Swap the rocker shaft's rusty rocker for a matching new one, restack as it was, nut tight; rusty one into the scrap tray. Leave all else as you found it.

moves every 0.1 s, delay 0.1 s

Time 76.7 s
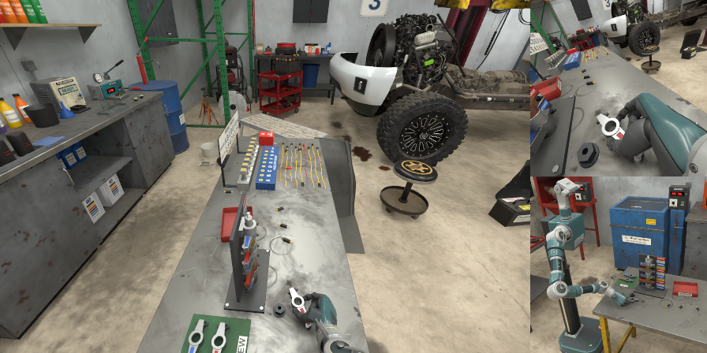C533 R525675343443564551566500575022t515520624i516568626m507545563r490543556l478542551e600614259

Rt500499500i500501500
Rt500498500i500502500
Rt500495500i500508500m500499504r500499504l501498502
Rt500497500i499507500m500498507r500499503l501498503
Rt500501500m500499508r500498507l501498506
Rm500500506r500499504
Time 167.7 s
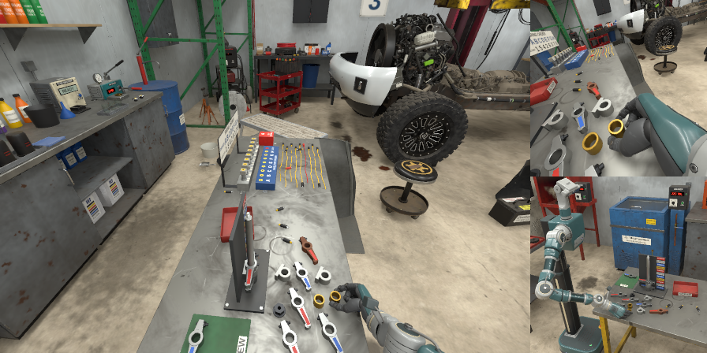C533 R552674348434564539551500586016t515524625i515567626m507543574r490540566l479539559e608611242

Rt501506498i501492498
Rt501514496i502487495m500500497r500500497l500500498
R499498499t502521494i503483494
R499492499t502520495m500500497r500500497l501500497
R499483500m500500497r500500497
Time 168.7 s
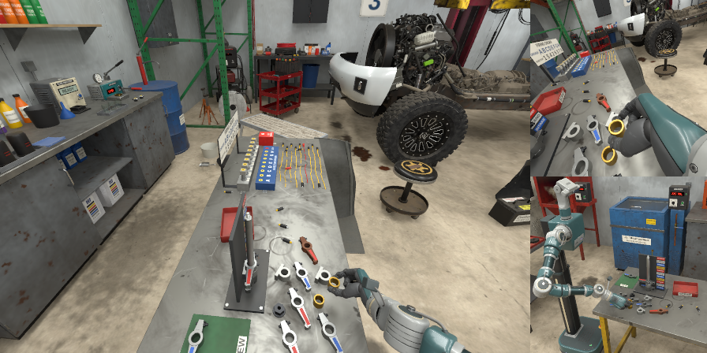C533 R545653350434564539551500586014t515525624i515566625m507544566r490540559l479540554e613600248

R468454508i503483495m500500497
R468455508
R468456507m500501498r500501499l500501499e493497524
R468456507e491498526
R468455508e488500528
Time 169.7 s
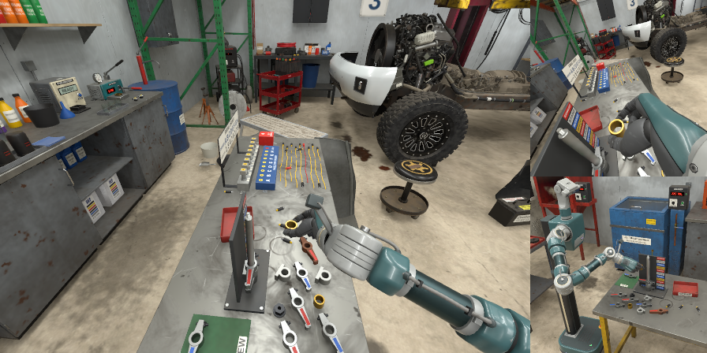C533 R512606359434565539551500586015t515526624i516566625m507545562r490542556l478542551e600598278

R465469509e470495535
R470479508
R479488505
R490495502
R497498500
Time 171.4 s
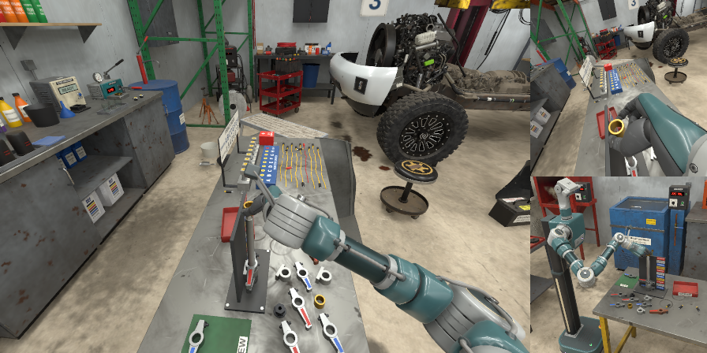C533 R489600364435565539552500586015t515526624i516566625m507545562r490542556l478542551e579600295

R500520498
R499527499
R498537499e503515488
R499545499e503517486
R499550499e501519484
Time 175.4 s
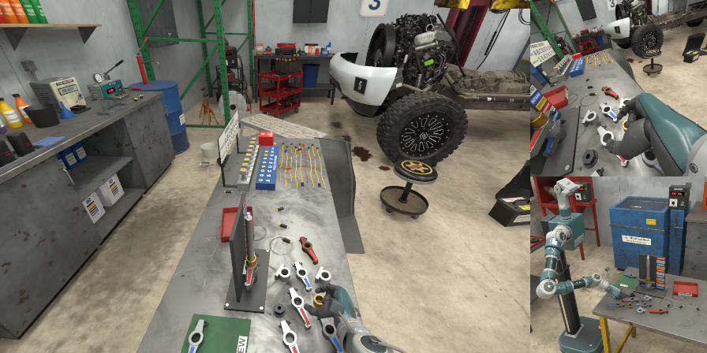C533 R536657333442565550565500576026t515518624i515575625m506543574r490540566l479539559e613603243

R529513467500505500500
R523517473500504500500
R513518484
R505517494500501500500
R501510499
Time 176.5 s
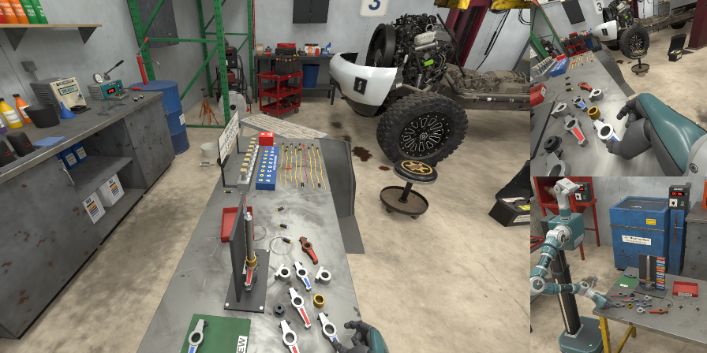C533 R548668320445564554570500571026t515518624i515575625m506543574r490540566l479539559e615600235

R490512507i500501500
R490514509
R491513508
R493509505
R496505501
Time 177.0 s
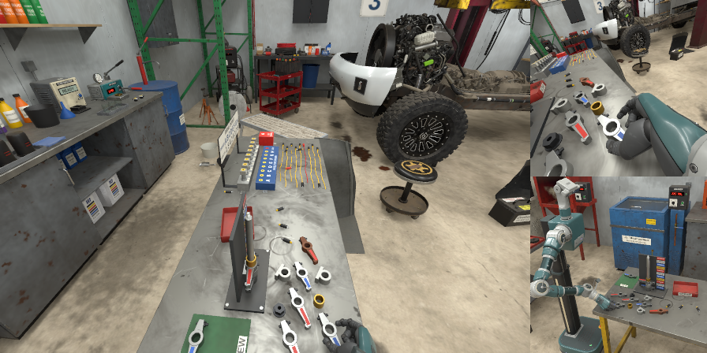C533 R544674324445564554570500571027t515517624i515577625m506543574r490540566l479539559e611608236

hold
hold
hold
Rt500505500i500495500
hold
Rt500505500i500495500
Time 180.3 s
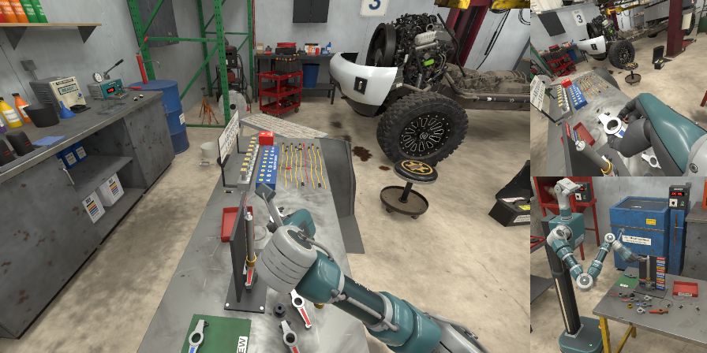C533 R504599356459565565585500553017t516525624i515569625m506545562r490543556l478542551e568611293

R488494510
R495497503
hold
hold
hold
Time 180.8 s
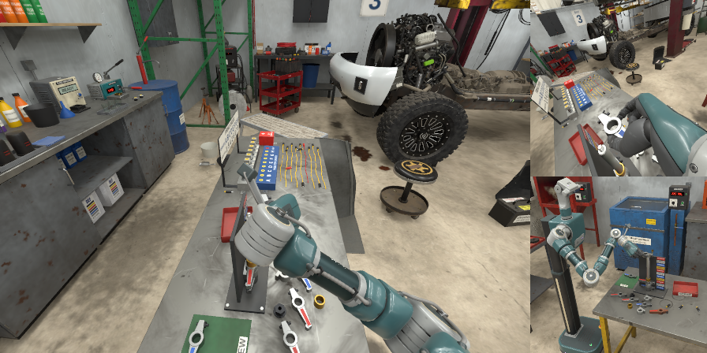C533 R500597361459564565585500553017t516525624i515569625m506545562r490543556l478542551e565610295

hold
R490500500501501500500
R481502501
R474505502502501499500
R474507501
R483511500e491503501
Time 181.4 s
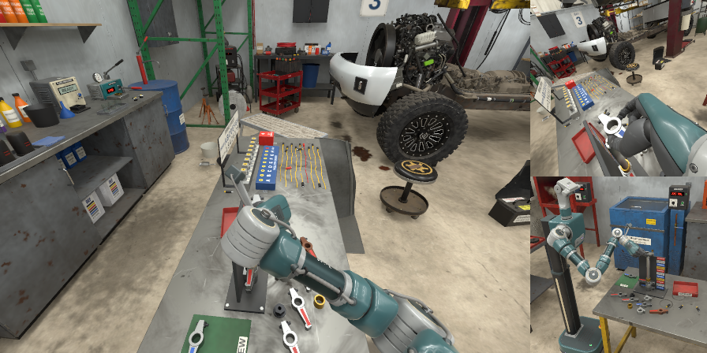C533 R492599362461563567585498552017t516525624i515569625m506545562r490543556l478542551e556611297

R494516499501500500500t502526492e501505497
R501520499e505508493
R500523499e505510491
R499532499e506512487
R499543498e507515484
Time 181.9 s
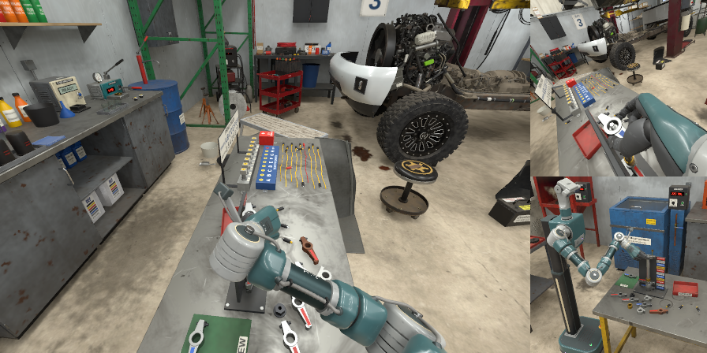C533 R490609362461563567585498552017t515525624i515569625m506545562r490543556l478542551e558615293

R500551498e507517482
R500554499e506517482
R499552499e503515483
R499546499e501512486
R500534498e500508490
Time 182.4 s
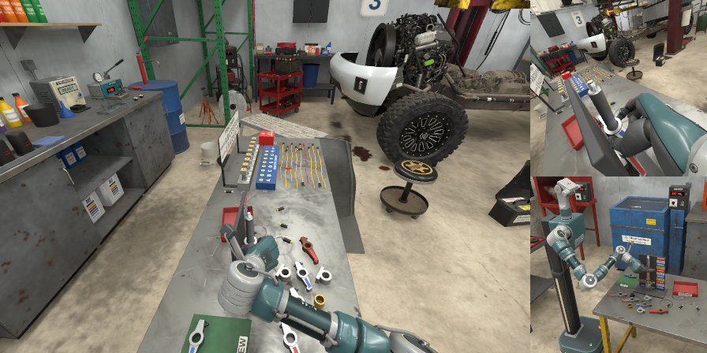C533 R489639362461563567585498552017t514525624i515569625m506545562r490543556l478542551e561624284

R500521498e500505494
R500509499
hold
hold
R499499499500500499500
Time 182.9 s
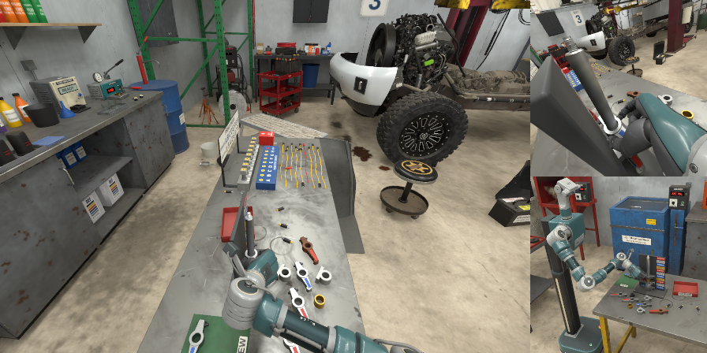C533 R490645362460563567585498552017t515525624i515569625m506545562r490543556l478542551e561625282

Rt502516496i502484496
Rt500503500i500497500
Rt500499500i500501500
Rt500499500i500501500
R499500499t500498500i500502500
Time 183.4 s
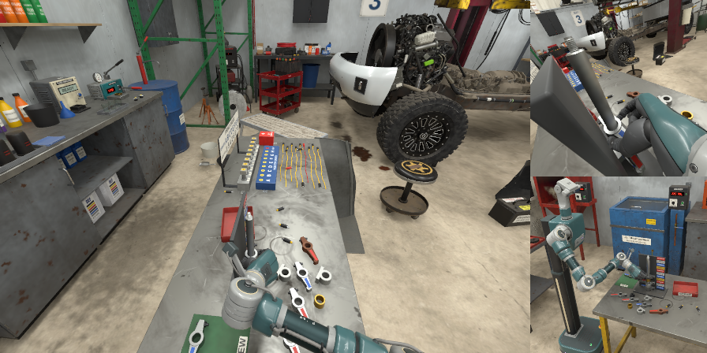C533 R490645362461563567585498552020t515523625i515571626m506545562r490543556l478542551e561625282

Rt500498500i500502500
Rt500494500i500505500m500499503r500498502l500499502
Rt500493500i500503500m500498507r500499504l500499503
Rm500499509r500498507l501498506
Rt500493500m500499507l501499504
Rm500500505r500500504
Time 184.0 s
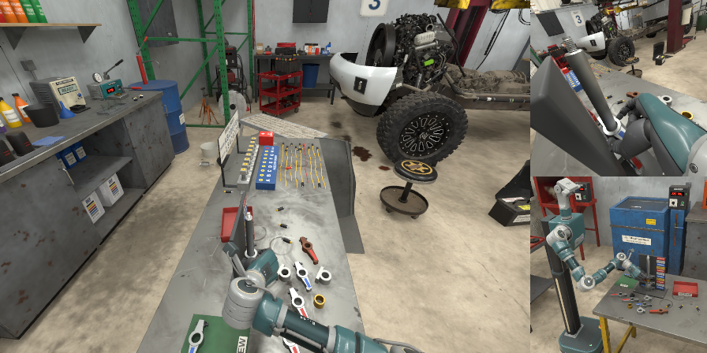C533 R490645362461563567585498552024t515521624i515575626m506543571r490541562l478540556e561625282

Rr500500502l500500502
R499497498t501493500m500501502r500500502
R501489497l500500502
R507484494r500500502
R516485491r500499501
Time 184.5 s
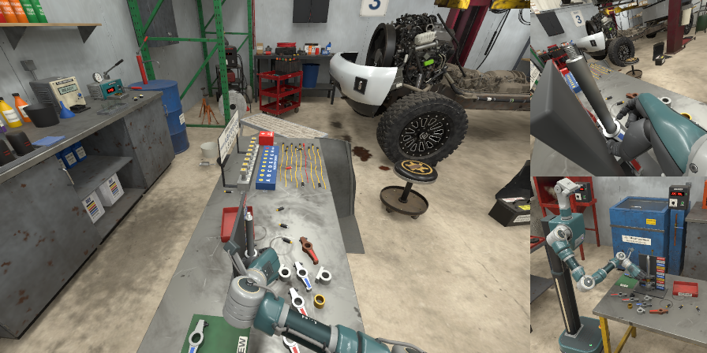C533 R492641361461563567585498552029t515515624i515575626m506543574r490541565l478540558e563625282

R523492488t500501501r500499501l501499501e524496493
R526498486t500504501e527496490
R520504488
R507510493
R494512498
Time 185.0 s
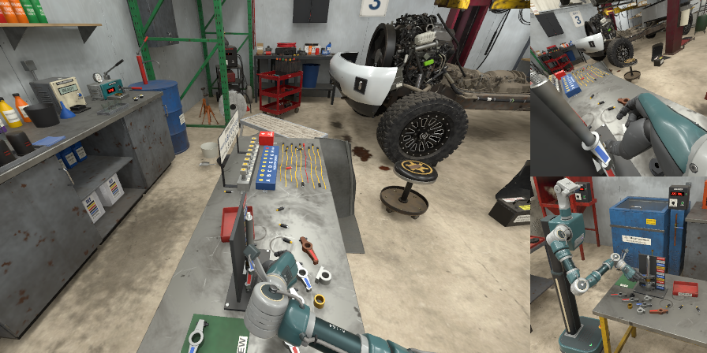C533 R502641356461563567585498552027t516518625i515575626m506544574r490540566l479539559e573624277

R487508500
R490502499
R504499497t499500499
R521498494e521494493
R538499492e537489486
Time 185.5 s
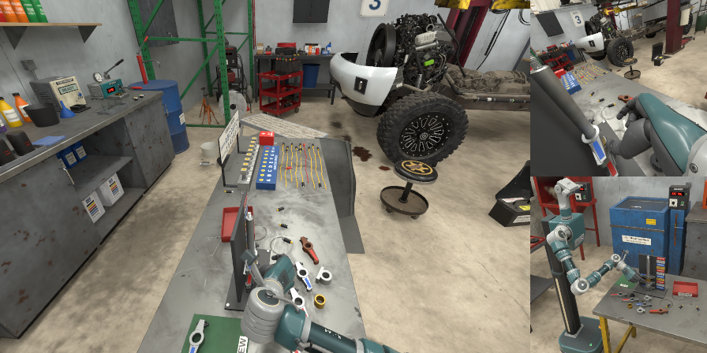C533 R503643355461563567585498552026t515518624i515575626m506544574r490540566l479539559e575625276

R548502493500497500500e548483479
R552509499500491500500e555475474
R551515506499486500500e555468474
R549519511499483500500e549465476
R548520513499482500500e540464479
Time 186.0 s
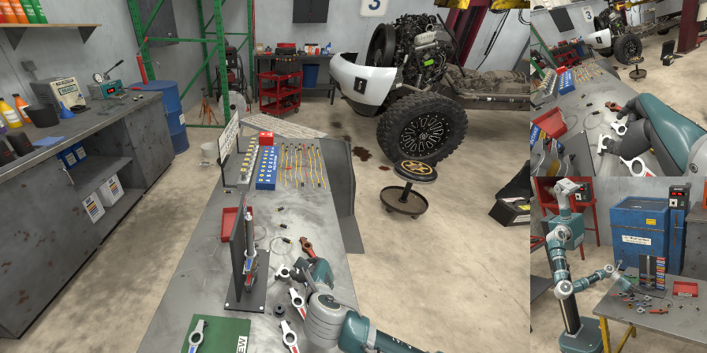C533 R531650357447564557572499569026t515518624i515575626m506544574r490540566l479539559e600611264

R548521514499481500500e532466482
R546522513499481500500e523472488
R542524511499484500500e513482494
R532524508500488500500
R517521504500493500500
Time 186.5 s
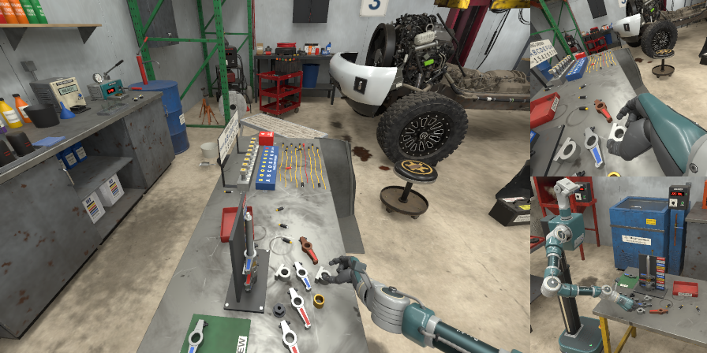C533 R551662362434564540552500586026t515518624i515575626m506544574r490540566l479539559e610599258

R504517501500497500500
R499508500
hold
hold
R499500499
hold
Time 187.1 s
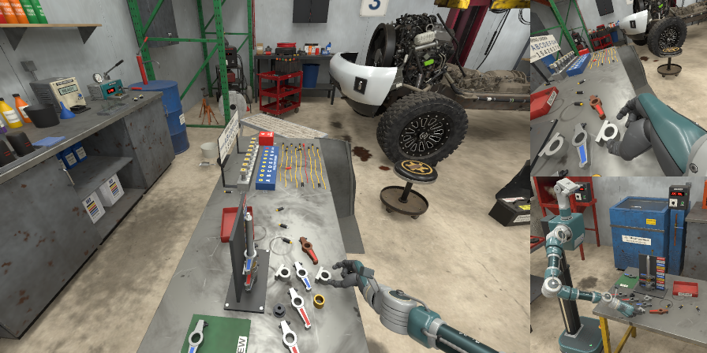C533 R553667363433564538549500587026t515518624i515575626m506544574r490540566l479539559e609602258

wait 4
R499498499
hold
hold
hold
R496503501t500496501i500504500
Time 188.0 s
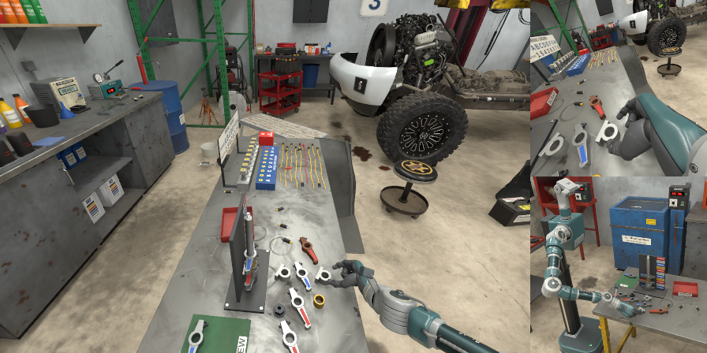C533 R553667363433564538549500587026t515518624i515575626m506544574r490540566l479539559e609602258

R492507502500501499500
R488511504
R487513505500502500500
R489512505
R492509503
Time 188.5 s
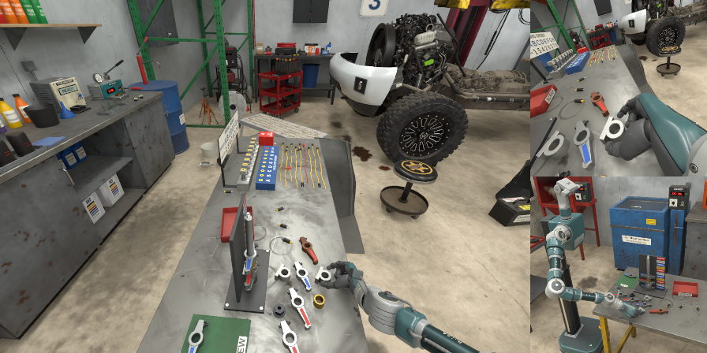C533 R548672365434564539551500586032t514514625i515579626m506544574r490540566l479539559e604608260

R496505501
R498501499
hold
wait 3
Rt500507500i500494500
hold
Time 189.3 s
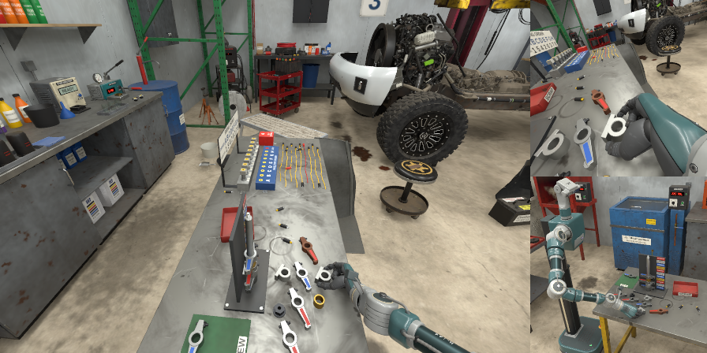C533 R547674366434564539551500586028t515517625i515576626m506544574r490540566l479539559e603609260

Rt500506499i500494499
Rt500506499i500493499
Ri500494500
Rt501500500i500499500
Rt501507499i501493499m500500499r500500499
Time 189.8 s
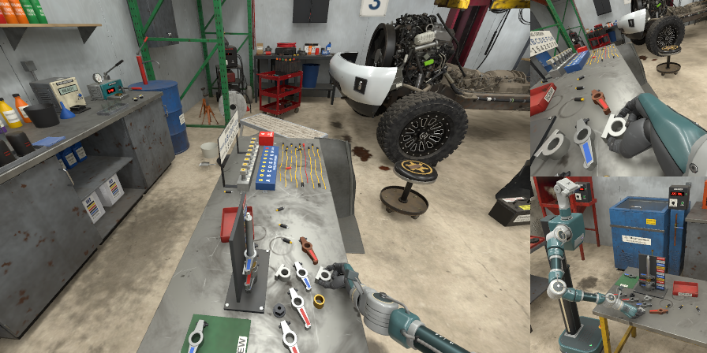C533 R547674366434564539551500586021t514522624i515571626m506544574r490540566l479539559e603609260

Rt502517496i502484495m500500497r500500497l500500498
Rt502524493i503477493
Rm500500497r500500497l501500497
R499496499m500500497r500500497
R499490499t502519495i502480494m500500497r500500497l501501497
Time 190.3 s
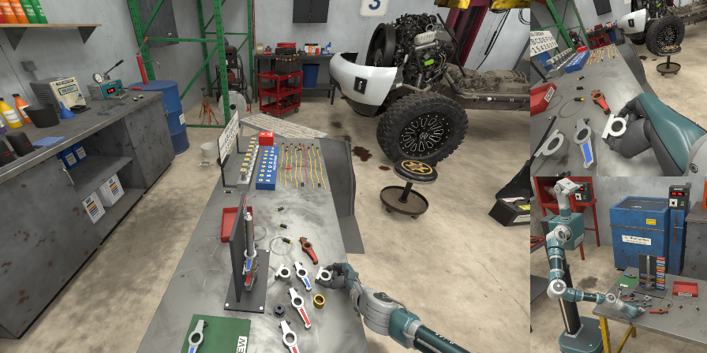C533 R547673366434564539551500586019t514523624i515571625m506544570r490540562l479539556e603609260

R498479500t502511498i502487497m500500497r500500497
R496468500500499500500t502509498i502490498m500500497r500500497l500500498e513475507
R491459500500497500500t502510498i502489498m500500497r500501497l500500498
R484454500500495500500t502512497i501486496m500500497l500500498
R478453500500492500500t502515497i502484496m500500497r500501498l500501498
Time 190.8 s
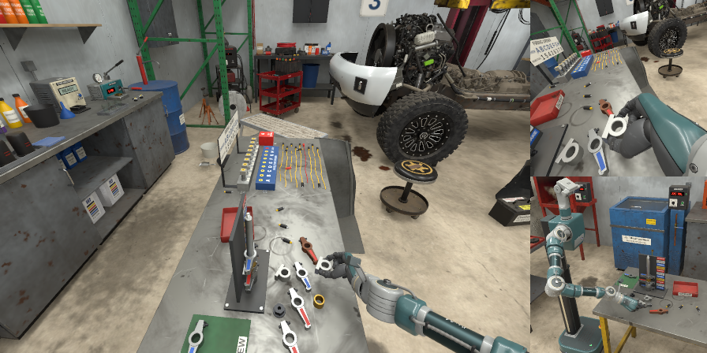C533 R543656366433564537548500588019t514523624i515571625m506544565r490541558l479540553e609597264

R475453500500491499500t502517496i502482495m500501498
R475454500500491499500t503520495i503479494r499501499l500501499
R474454501500491500500t503522494i503477493m500501499l500501499e503469516
R474454501500490500500r500501499e501468517
R474454501500490500500r500502499e499469516
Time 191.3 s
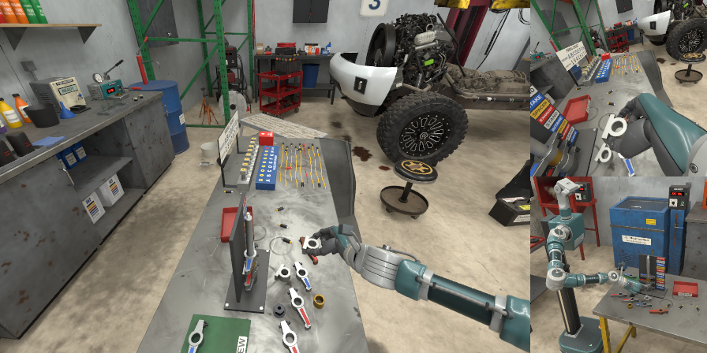C533 R529629366428565524531500595020t514523624i515571625m506545563r490542556l478541551e611581272

R474454500500491500500e497471515
R473454500500491500500e496470515
R473455500500491500500
R473455501500491500500
R471458500500492500500
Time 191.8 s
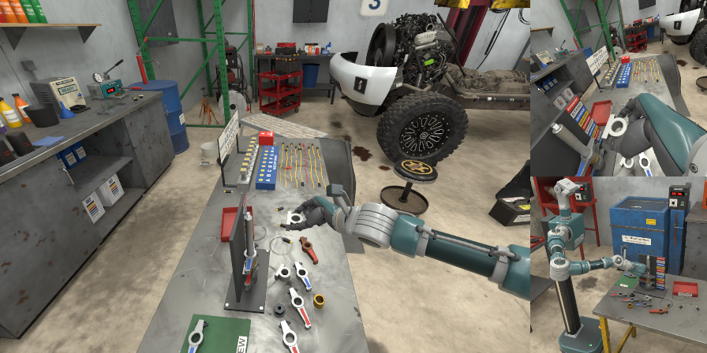C533 R516608367425565513516500599020t514523624i515571625m506545563r490543556l478541551e609566280

R467464499500493500500
R469475498
R476485498500498501500e491494512
R485493498e494497507
Re497499503
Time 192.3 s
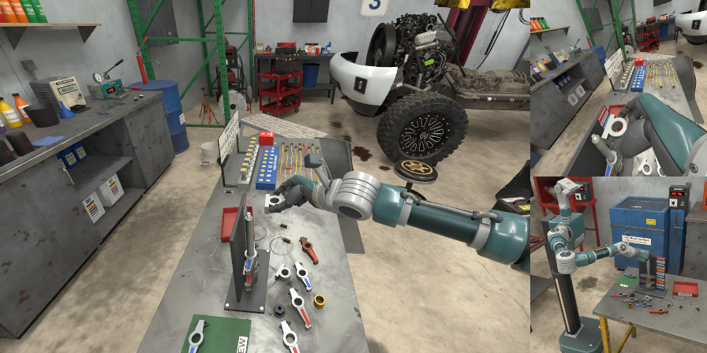C533 R503596366424564507509500600020t514523624i515571625m506545563r490543556l478541551e603561287

hold
R499499498
hold
hold
hold
hold
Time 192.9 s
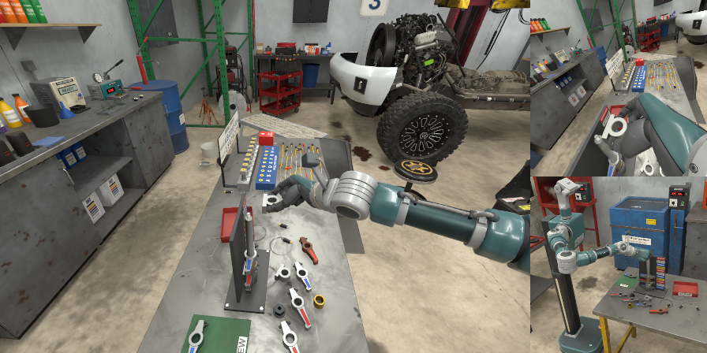C533 R503596366424564507509500600020t514523624i515571625m506545563r490543556l478541551e603561287

R499500499
hold
R499500498
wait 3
R490500498
R479502497500501500500
R468503495501502501500
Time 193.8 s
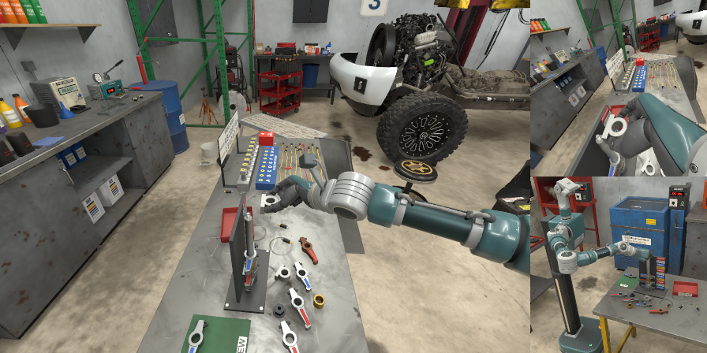C533 R499597366424564508510500600020t514523624i515571625m506545563r490543556l478541551e601562289

R464504494501502502500
R472508495e485511513
R484513497500501501500e490509508
R494517498
R499520498
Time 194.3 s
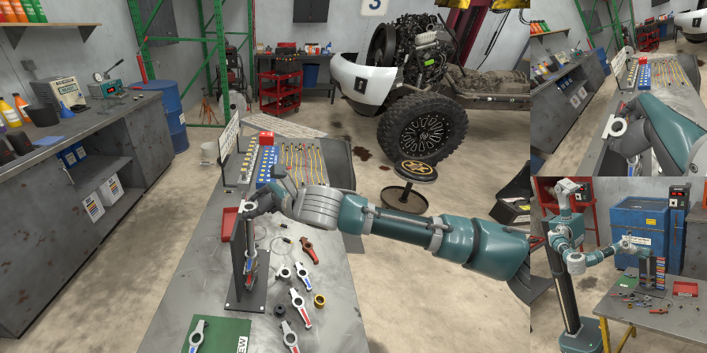C533 R488603364422562510512500599020t514523624i515571625m506545563r490543556l478541551e595568295

R499525499
R499533499
R499544499
R499552499t503520495i503480494e494531496
R499553499t502518495i502482495e493531495
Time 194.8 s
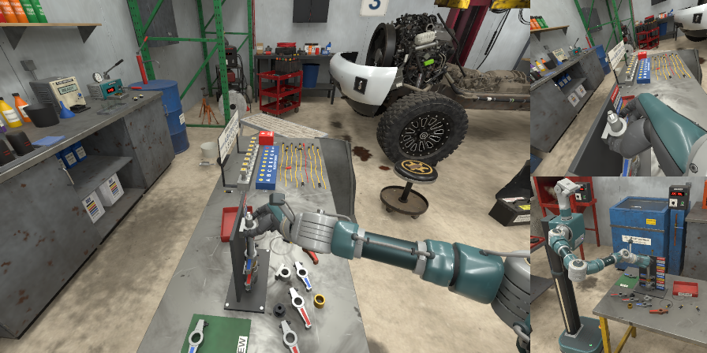C533 R488625364422562510512500599020t514523624i515570625m506545563r490543556l478541551e593582293

R499547499t502511498i502489498l500501500e493530494
R499535499i501491498e494523495
R499521499i502489498
R499509499t501513497i501488497
R499503499i502488497
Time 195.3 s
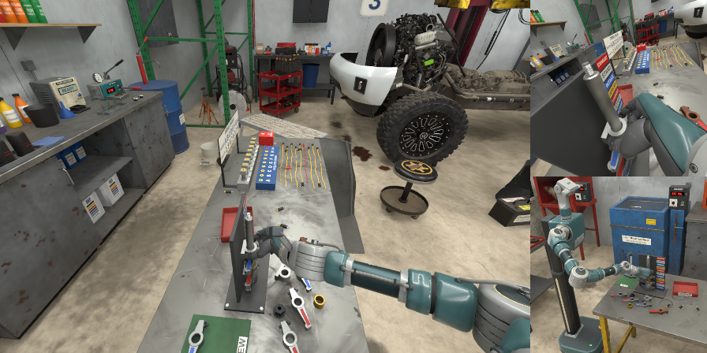C533 R488639364422562510512500599020t515523624i515569625m506545563r490543556l478542551e590592291

Rt501514497
hold
Rt501510498i501491498
Rt500503499i500497499
Rt500499500i500501500
Rt500499500i500501500
Rt500498500i500502500
Rt500497500i500502500
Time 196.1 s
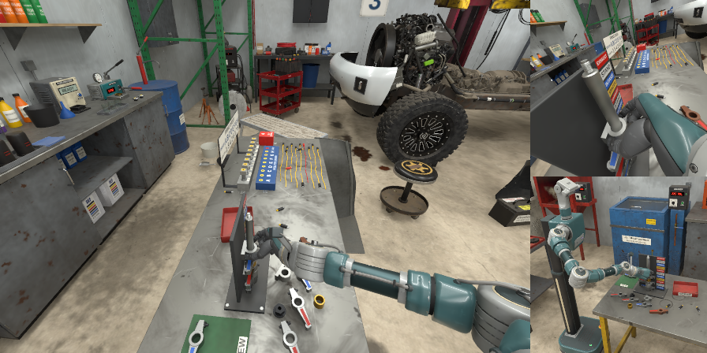C533 R488639364422562510512500599022t515521624i515571625m506545563r490543556l478542551e590592291

Rt500497500i500503500
Ri500502500
R500499498m500499505r500498504l500498503
R508498498i500501500m500499506r500499503l501497505
R518496497m500500506r500498507l501497505
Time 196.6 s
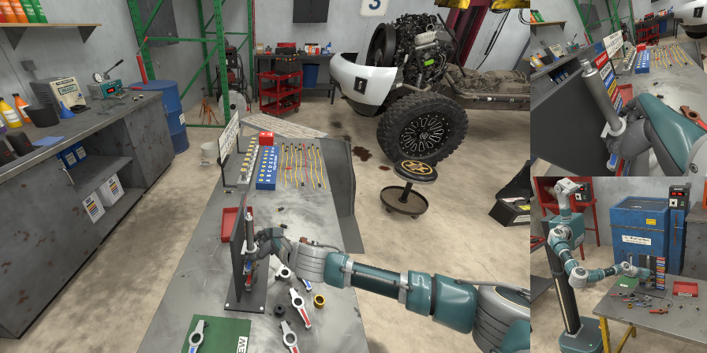C533 R491639364422562510512499599026t515518624i515574625m506544568r490542559l478540554e592592290

R531496494m500500506r500499504l501499504
R540499490500501500500m500500505r500500504l500500504
R539506479500506499500m500499504r500500502
R531514465500511499500r500500502e524516461
R522520455500514499500r500500502l501500501e519523458
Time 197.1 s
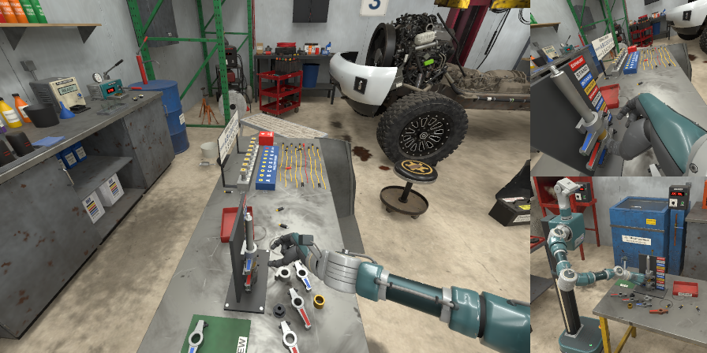C533 R508641355424563516521500598026t515518624i515575625m506543574r490541564l478539559e604592276

R516522452500516499500r500500502e513525459
R514524450499517500500r500499501e508524460
R513524450499517500500e506521463
R513524450500517499500e503519466
R513524451500517499500e500518469
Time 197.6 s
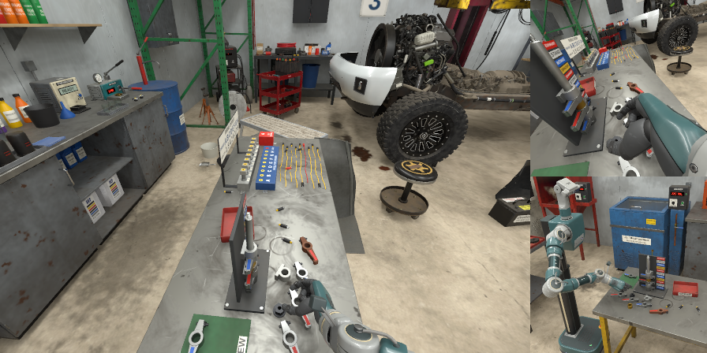C533 R517653330433564538550500587026t515518624i515575625m506543574r490540566l479539559e609604256

R511525455500516499500e498517472
R508527462500513500500e495517477
R505525476500508500500
R502521490
R499512498
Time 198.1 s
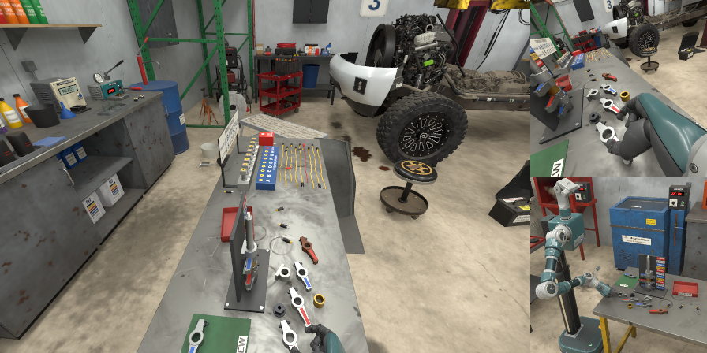C533 R522667315442564550565500576026t515518624i515575625m506543574r490540566l479539559e607612246

hold
R499500499
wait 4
R500500500
hold
R499499500
hold
hold
R496503501500502500500t500499500i500502500
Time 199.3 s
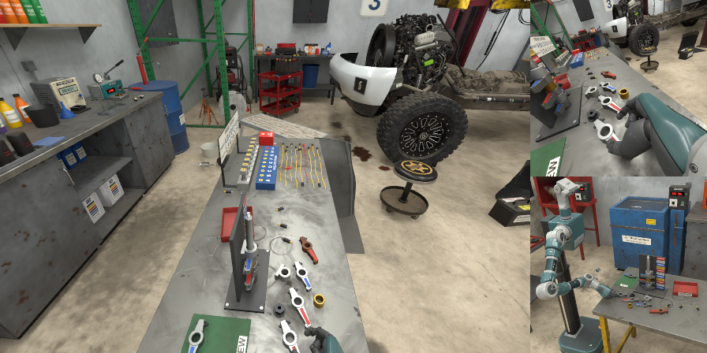C533 R522667315442564550565500576026t515518624i515575625m506543574r490540566l479539559e606612246

R493507504
R489512506500503500500
R488514507500503500500
R490513506500502500500
R494509504
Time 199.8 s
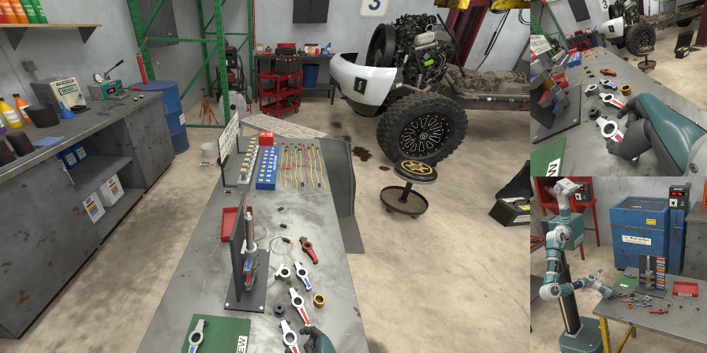C533 R518672318444564552568500573028t515517624i515577625m506543574r490540566l479539559e600619247

R496505502
hold
hold
hold
Rt500505500i500496500
hold
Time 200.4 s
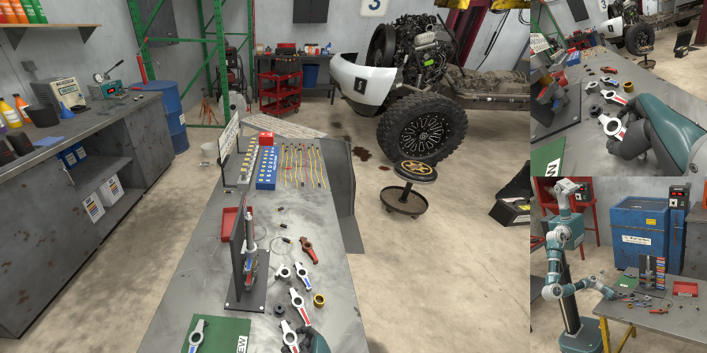C533 R517674319444564552569500573026t515518624i515576625m506543574r490540566l479539559e599620248

Ri500496500
Rt500504500i500496500
Rt500499500i500496500
Ri500496500
Ri500499500
Rt501510498i501492498m500500499r500500499l500500499
Rt502520496i502483496m500500497r500500497l500500497
Rt502527492i503477492
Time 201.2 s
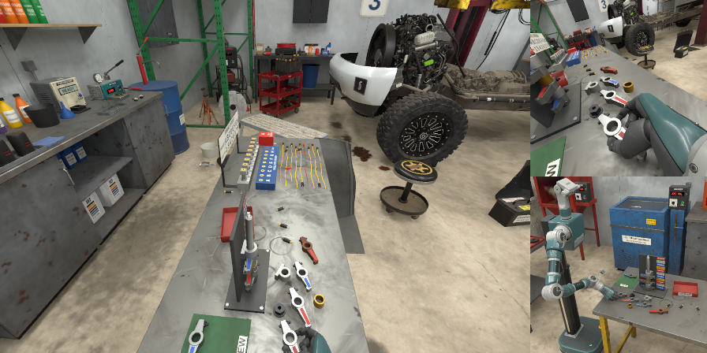C533 R517674319444564552569500573017t515524624i516568625m506543572r490540564l479539558e599620248

R499496499t502525493i503477492m500500497r500500497l501500497
R500490499t502525493i503476492m500500497r500500497l501501498e503495503
R499478500500501500500m500500497l501501498e506492505
R498466502m500500497r500500497l500500498e507491506
R497457507500502500500m500500497l500500498e505492509
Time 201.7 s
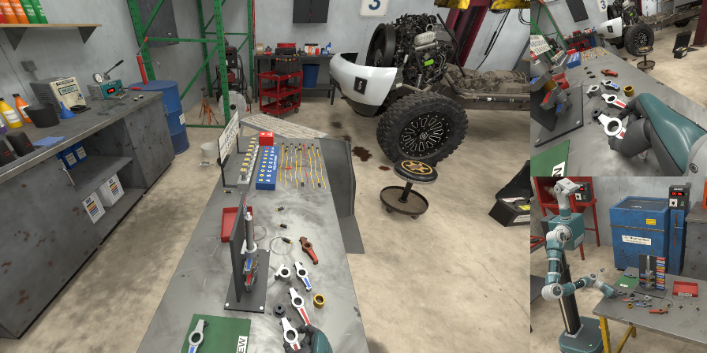C533 R517664320445565553570500572017t513524624i515568625m506543567r490540560l479540554e601618249

R495453514501503500500m500500497r500501497l500500498e500494515
R493452519501504500500e494497520
R491452521500505500500t505525492m500501498l500501498e489500524
R491452522500506500500m500501498r499501499e486501527
R492453522500506500500e484500529
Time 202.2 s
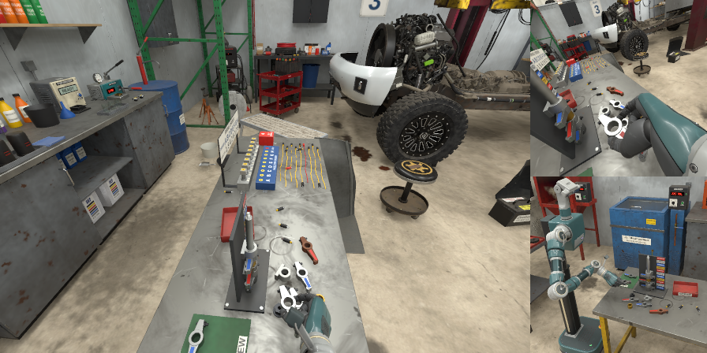C533 R514641330449565557575500566017t514524624i515568625m507544564r490541557l478541551e597617261

R492453522500505500500e482498531
R492453523500505500500t503524493m500501499r500501499l500501500e480497532
R492453523500506500500e478494534
R492453522501506500500e476491535
R491453522501505500500e475489535
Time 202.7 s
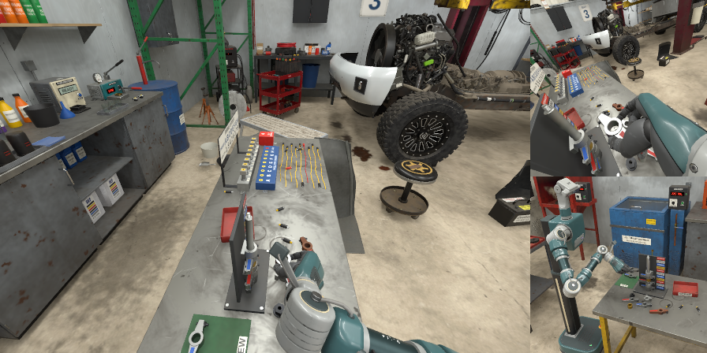C533 R510614344456565563582500558018t514524624i515568625m506545562r490542556l478542551e585615278

R490454523500505500500e473486535
R487459525500505500500e472484534
R482467528e471484530
R480478525500502500500e474488523
R483488518e481492515
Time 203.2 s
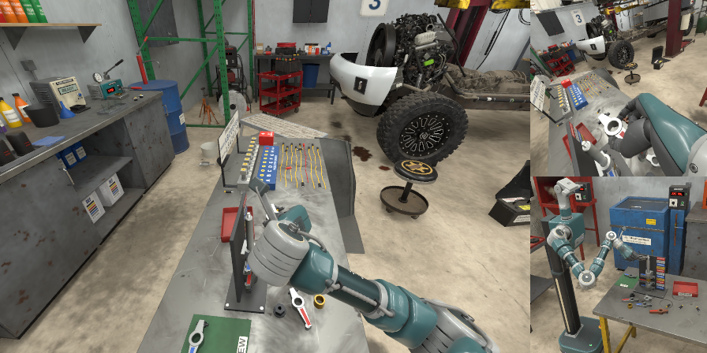C533 R503598357460565565585500553018t514524624i515568625m506545562r490542556l478542551e570608295

R490494510
R496497503
hold
hold
hold
